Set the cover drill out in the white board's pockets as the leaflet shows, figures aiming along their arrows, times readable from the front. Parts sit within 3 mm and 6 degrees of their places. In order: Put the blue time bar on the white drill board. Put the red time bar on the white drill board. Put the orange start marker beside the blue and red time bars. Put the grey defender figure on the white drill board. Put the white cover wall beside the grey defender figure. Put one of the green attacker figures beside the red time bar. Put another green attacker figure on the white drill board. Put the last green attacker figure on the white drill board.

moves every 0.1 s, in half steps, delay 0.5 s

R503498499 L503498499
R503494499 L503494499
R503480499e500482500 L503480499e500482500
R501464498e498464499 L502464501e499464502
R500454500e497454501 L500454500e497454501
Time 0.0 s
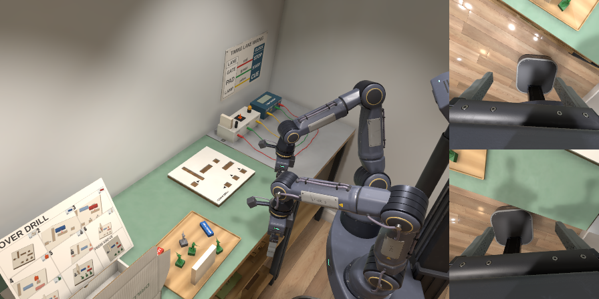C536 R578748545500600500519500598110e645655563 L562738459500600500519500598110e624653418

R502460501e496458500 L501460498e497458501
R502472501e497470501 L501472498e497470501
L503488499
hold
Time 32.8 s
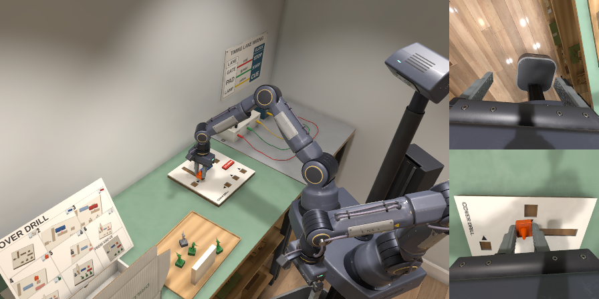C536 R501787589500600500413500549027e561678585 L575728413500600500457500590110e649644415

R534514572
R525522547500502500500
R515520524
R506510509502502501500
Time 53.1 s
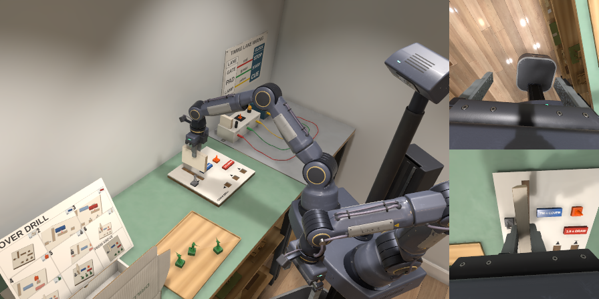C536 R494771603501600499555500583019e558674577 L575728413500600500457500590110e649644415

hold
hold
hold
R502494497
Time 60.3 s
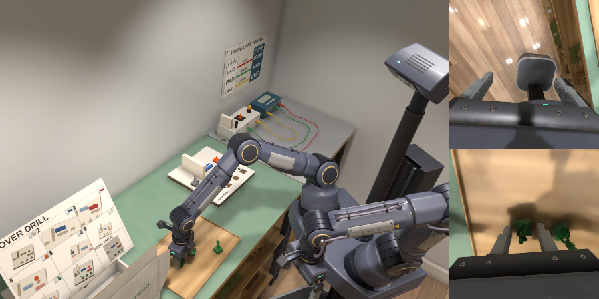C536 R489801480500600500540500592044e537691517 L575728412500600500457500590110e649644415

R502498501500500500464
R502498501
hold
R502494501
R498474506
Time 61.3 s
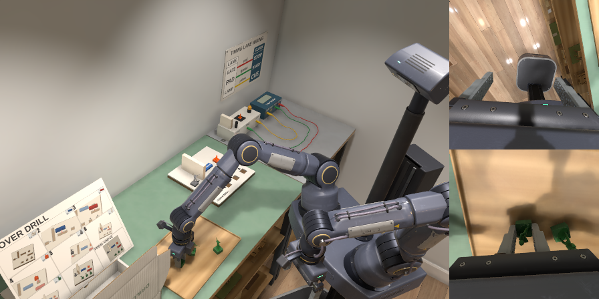C536 R489802480499600501540500592027e537692516 L575728412500600500457500590110e649644415

R512492622501504498500
R526494622
R541492617500504500500e524468577
R550492615501504498500e528468575
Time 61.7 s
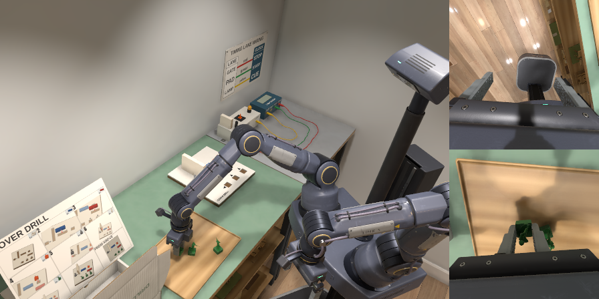C536 R486792490499600500540500592027e539685523 L575728412500600500457500590110e649644415

R554494608499504497500e532468566
R557496611498504499500
R559498607500504500500
R560498603500504500500
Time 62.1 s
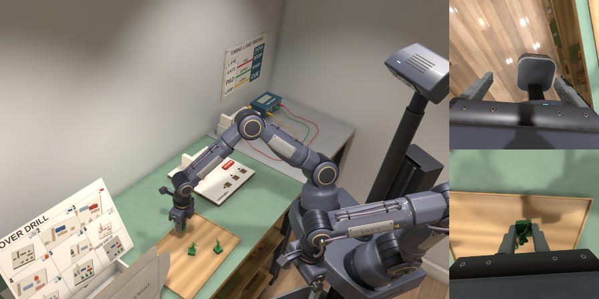C536 R488790514500600500542500591027e541679538 L575728413500600500457500590110e649644415

R559500600501504498500
R558500599501504498500
R557500596500506500500
R559500593502506501500
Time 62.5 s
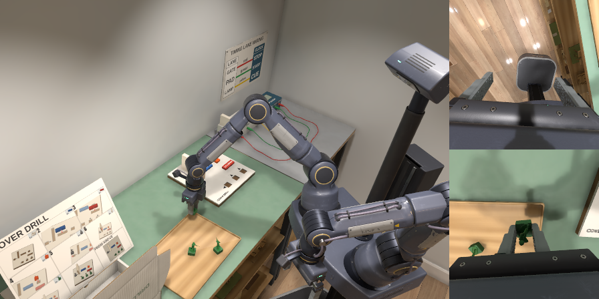C536 R498789537501600499544500590027e548672553 L575728413500600500457500590110e649644415

R562498592502506501500
R562496588502506501500
R565494587500508500500
R565492584500508500500
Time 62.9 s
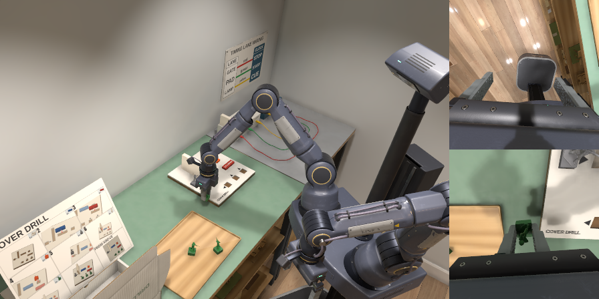C536 R510789559501600499547500588027e556667564 L575728413500600500457500590110e649644415

R564492582500508500500
R561496575502506501500
R557502567502506501500
R548508555500506500500
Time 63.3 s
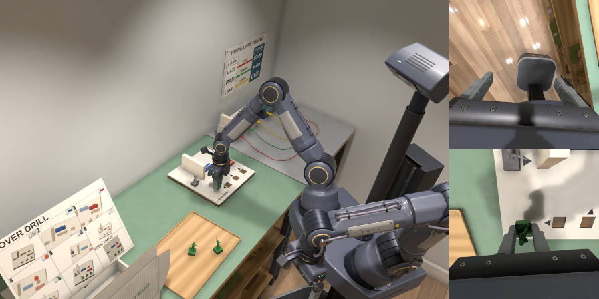C536 R522789578500600500551500586027e564664572 L575728413500600500457500590110e649644415

R536516540
R523520524
R512514510
hold
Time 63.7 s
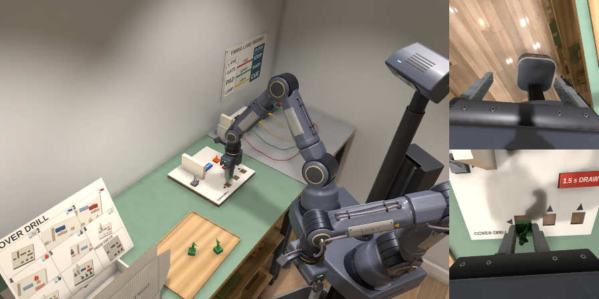C536 R535788595500600500555500583027e572662579 L575728413500600500457500590110e649644415

hold
R501498498
hold
hold
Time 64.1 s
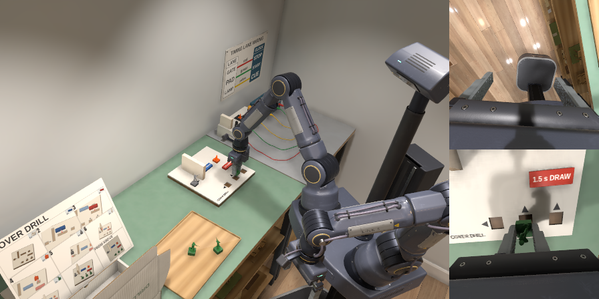C536 R542791604500600500557500582027e575664583 L575728413500600500457500590110e649644415

hold
R501498498
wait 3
R504508498500502500500
R504518498e495514511
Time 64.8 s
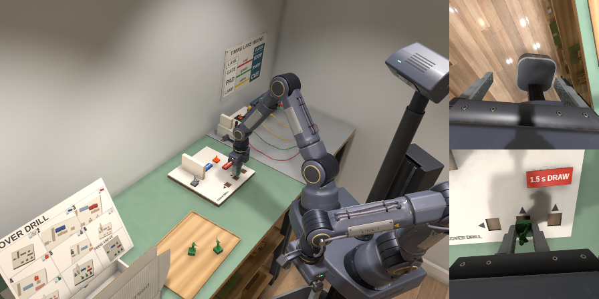C536 R543792604500600500557500582027e574665584 L575728413500600500457500590110e649644415

R504524498
R502522501
R503518499
R503512499
R503508499
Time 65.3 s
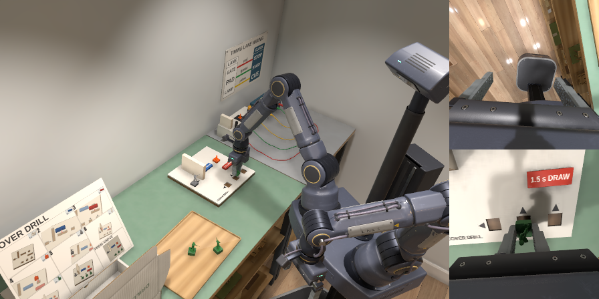C536 R543793604500600500558500582027e574665584 L575728413500600500457500590110e649644415

R503506499
R503504499
hold
hold
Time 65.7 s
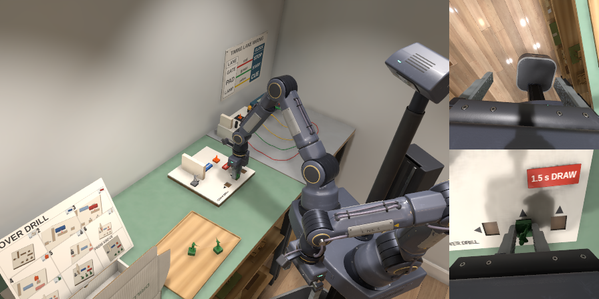C536 R543797604500600500558500581027e572669586 L575728413500600500457500590110e649644415

R503498499
hold
hold
hold
R503498499500500500517
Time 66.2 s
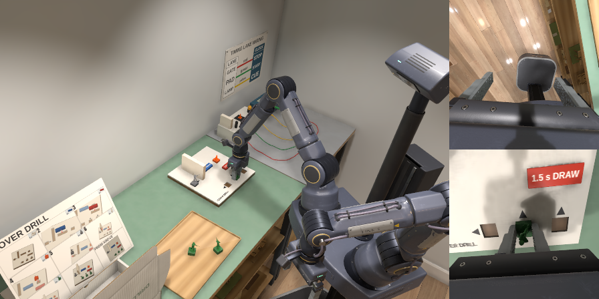C536 R543799604500600500558500581027e571670587 L575728413500600500457500590110e649644415

hold
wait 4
R501488498
R503464499
R504434498
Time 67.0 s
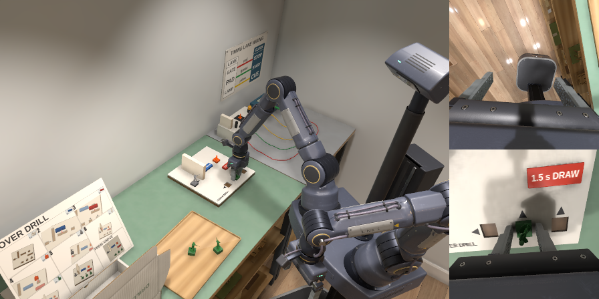C536 R543799604500600500558500581044e571670587 L575728413500600500457500590110e649644415

R508402498
R510390488500496500500
R506400461498492499500
R490428434498488499500
R469462418498486499500
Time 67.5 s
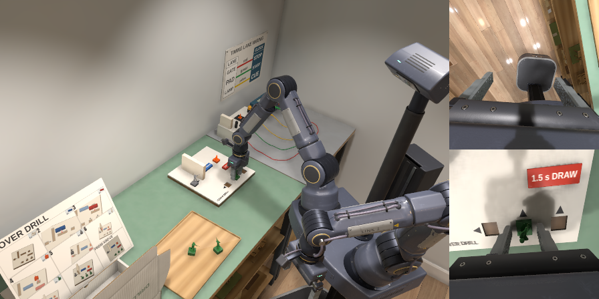C536 R543796604500600500558500581044e573668585 L575728413500600500457500590110e649644415

R456490417498486499500
R447502416500486500500
R443504415500488500500
R443504415500488500500
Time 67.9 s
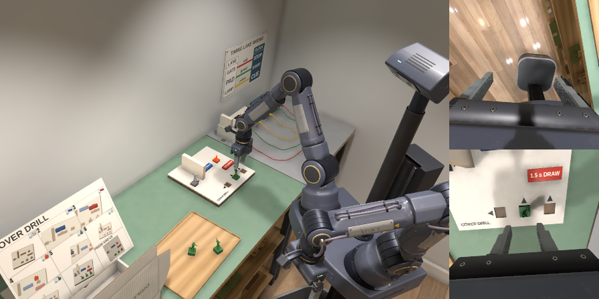C536 R544776601500600500556500583044e584655576 L575728413500600500457500590110e649644415

R444506417500488500500
R444508414501488503500
R445510412501488503500e453522489
R446512410499486502500
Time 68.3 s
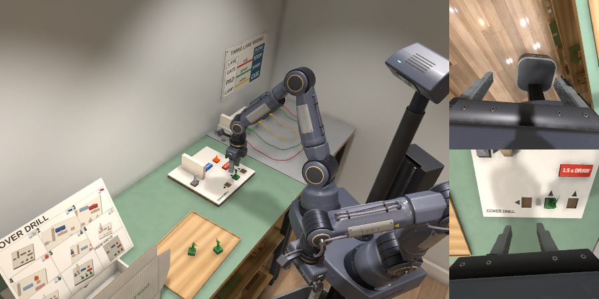C536 R537772586501600499549500587044e583652571 L575728413500600500457500590110e649644415

R448514407500486500500
R452516400500484500500
R459516397500484500500
R466514395499484502500
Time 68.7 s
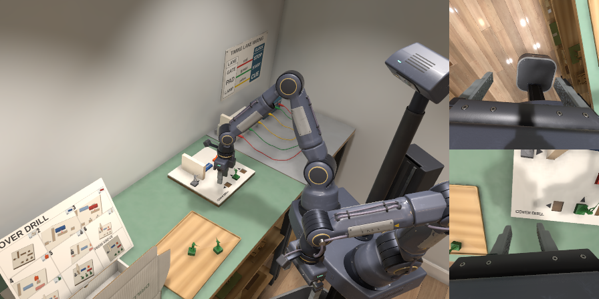C536 R523773566501600500540500592044e574655568 L575728413500600500457500590110e649644415

R471512391497486501500
R476508389500486500500
R478508383500488500500
R480508387499488502500
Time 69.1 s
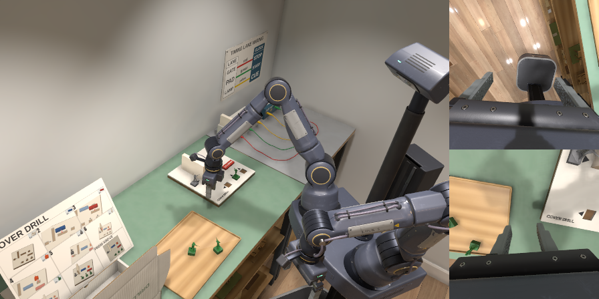C536 R512777546501600500530499595044e563661564 L575728413500600500457500590110e649644415

R481510393499490502500
R485514402499490502500e466534445
R488520423499492502500e472534456
R492526450e477532466
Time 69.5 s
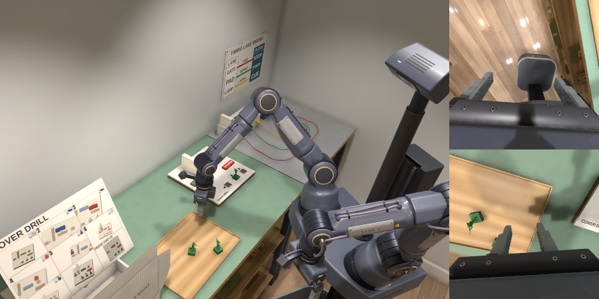C536 R505779524501600500519500598044e553666553 L575728413500600500457500590110e649644415

R496524473499498502500e484522478
R499514490e492512490
Re497504498
hold
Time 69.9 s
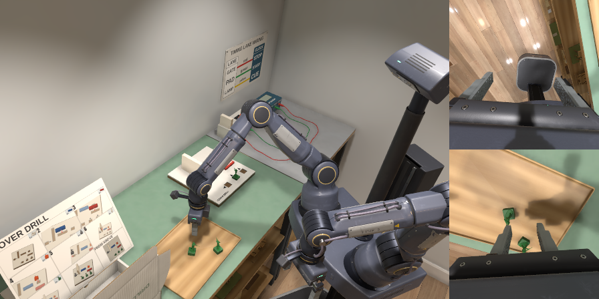C536 R501782501501600500512500599044e545672541 L575728413500600500457500590110e649644415

hold
hold
hold
R503498502
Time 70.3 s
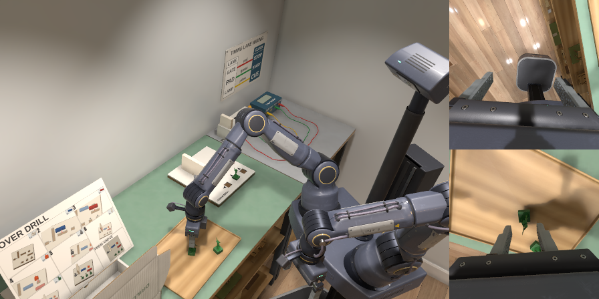C536 R499787494500600500510500600044e542677536 L575728413500600500457500591110e649644415

hold
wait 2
R500520500
R499540502
R501558503
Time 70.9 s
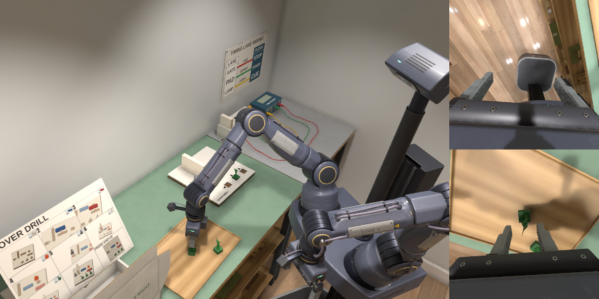C536 R500787494500600500510500600044e542677536 L575728413500600500457500590110e649644415

R499558502
R502550501500502500500
R502538501
R502518501
hold
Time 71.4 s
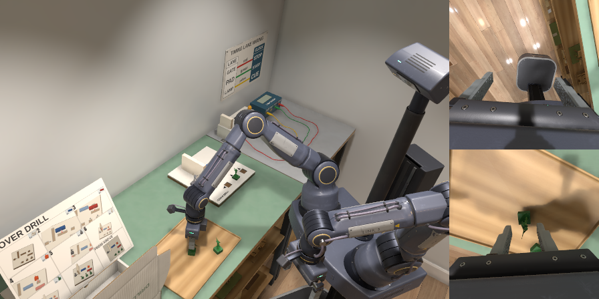C536 R500789494500600500510500600044e540679535 L575728413500600500457500590110e649644415

R501498498
hold
R503498499500500500460
R502498501500500500460
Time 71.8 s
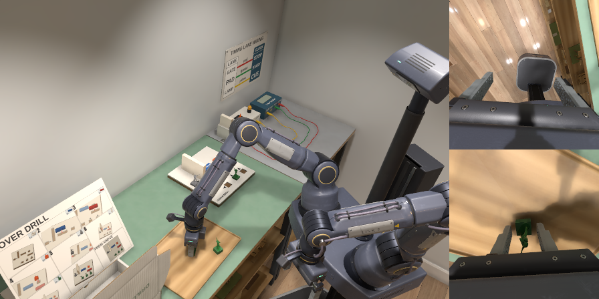C536 R499801494500600500510500599044e537686533 L575728413500600500457500590110e649644415

R502498501500500500460
R502498501500500500462
hold
hold
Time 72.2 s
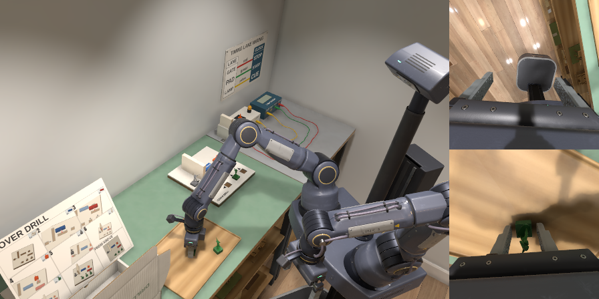C536 R499802494500600500511500599044e537686532 L575728413500600500457500590110e649644415

R502496501
R502476511500506500500
R506456528500514500500
R511458560500532500500
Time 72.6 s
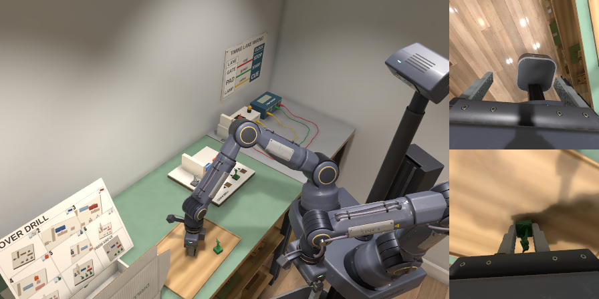C536 R499802494500600500511500599027e537686533 L575728413500600500457500590110e649644415

R517476592500548500500e523464553
R521494611499558497500
R525504613499560497500
R527504613499562497500
R531496610500564500500
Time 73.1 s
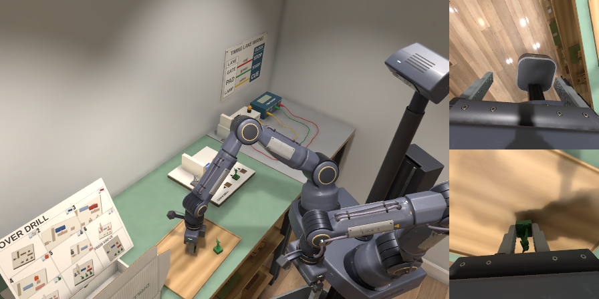C536 R499798497500600500515500599027e539682535 L575728412500600500457500590110e649644415

R536488607500562500500
R540484604500562500500
R541484603503562499500
R543488604503564499500
